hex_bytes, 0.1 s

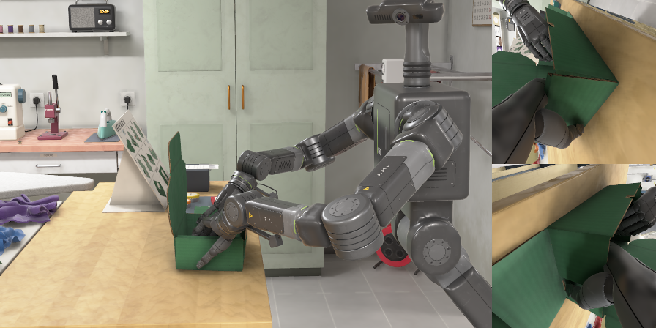R -106 556 1972, -73 68 9, 7 21 -98, 0, tips 14 42 123, 21 57 125, 4 53 124, -12 49 121, -27 53 109. L -107 557 1740, -60 80 8, -2 9 -100, 4, tips 14 -36 124, 20 -55 124, 4 -56 124, -12 -57 122, -27 -58 110. Base. Camera 581, 0 19 98, 100 1 0

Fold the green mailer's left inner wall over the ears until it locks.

800800800800800800FFF80080080080080080080080080080080080080080080081980081C800800800FFF800800800800800800800800800800800800800800800800800800
